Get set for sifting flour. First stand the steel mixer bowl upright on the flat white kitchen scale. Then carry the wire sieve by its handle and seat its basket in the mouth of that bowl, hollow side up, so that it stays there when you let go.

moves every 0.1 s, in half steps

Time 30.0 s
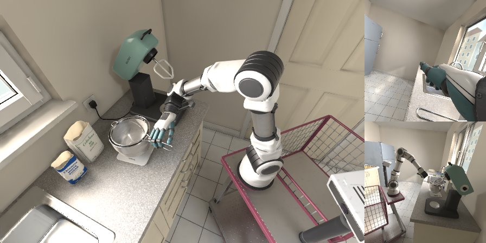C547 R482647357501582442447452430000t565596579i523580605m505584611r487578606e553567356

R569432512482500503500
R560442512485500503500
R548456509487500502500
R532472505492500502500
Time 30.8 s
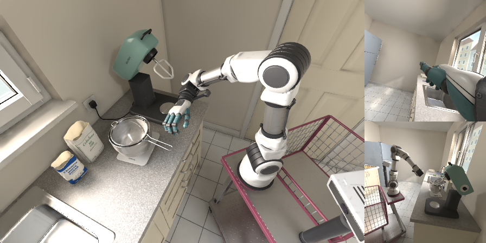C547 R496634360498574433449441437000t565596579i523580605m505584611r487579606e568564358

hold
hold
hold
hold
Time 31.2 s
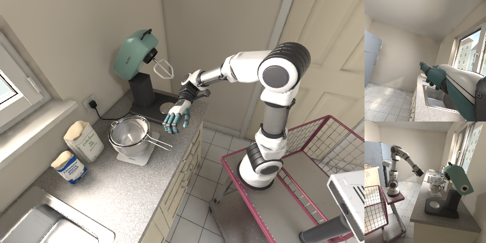C547 R496634360498574433449442437000t565596579i523580605m505584611r487579606e568564359

hold
hold
hold
hold
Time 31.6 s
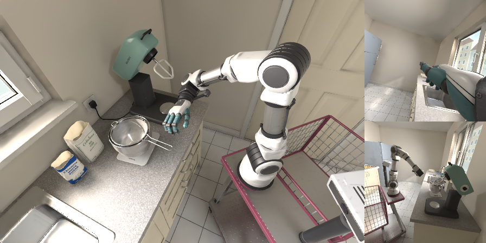C547 R496634360498574433449442437000t565596579i523580605m505584611r487579606e568564359

done
